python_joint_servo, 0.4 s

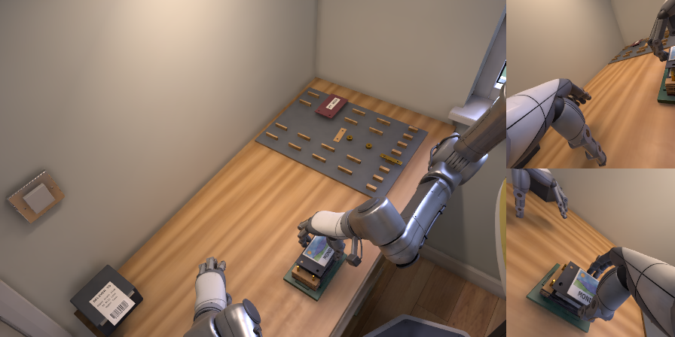R joints 8 20 -64 118 -23 -98 81, 416 -77 84, 2 0 -100, 95 -30 2, 67, tips 12 9 134, 26 92 136, 7 92 136, -11 45 63. L joints 29 37 -51 93 71 -31 -21, 610 87 66, 5 -33 -94, -53 79 -31, 104, tips 9 10 133, 25 -112 135, 6 -113 135, -11 -113 131. Torso joints 905. Base. Camera 342 416 956, 28 -60 -75, -94 -33 -9
right.servo_j([0.138, 0.353, -1.125, 2.052, -0.396, -1.711, 1.420])
right.gripper.move(0.067)
right.move_thumb(0.012, 0.009, 0.134)
right.move_index(0.026, 0.092, 0.136)
right.move_middle(0.007, 0.092, 0.136)
right.move_ring(-0.011, 0.045, 0.063)
left.servo_j([0.510, 0.654, -0.891, 1.619, 1.237, -0.543, -0.361])
left.gripper.move(0.104)
left.move_thumb(0.009, 0.010, 0.133)
left.move_index(0.025, -0.112, 0.135)
left.move_middle(0.006, -0.113, 0.135)
left.move_ring(-0.011, -0.113, 0.131)
torso.move(0.905)
base.move(0.000, 0.000, 0.000)

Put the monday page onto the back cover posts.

right.servo_j([0.138, 0.358, -1.121, 2.052, -0.393, -1.706, 1.419])
right.gripper.move(0.052)
right.move_thumb(0.012, 0.016, 0.134)
right.move_index(0.026, 0.090, 0.136)
right.move_middle(0.007, 0.087, 0.135)
right.move_ring(-0.011, 0.044, 0.064)
